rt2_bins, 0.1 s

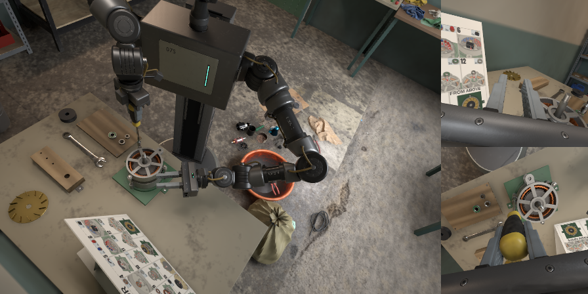R 364 -93 306, 1 0 -100, 46 89 0, 29. L 510 57 196, 43 -90 1, -90 -43 0, 24. Base. Camera 858 215 973, -58 -1 -81, -27 95 18

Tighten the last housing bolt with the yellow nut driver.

0 128 128 128 128 128 151 255 128 128 128 128 128 128 199 128 128 128
